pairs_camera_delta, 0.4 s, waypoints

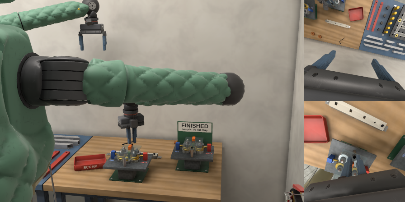R -92 183 1574, 2 96 26, 92 -13 37, 14. L -299 -271 1748, 2 97 26, -98 -3 19, 110. Base. Camera 718, -3 -97 -26

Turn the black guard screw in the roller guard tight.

R: position x=+0 y=+9 z=+3 rotation rx=+0.0 ry=-0.3 rz=-0.1 | L: position x=+0 y=+0 z=+0 | base forward=+0 left=+0 turn_left=+0.0
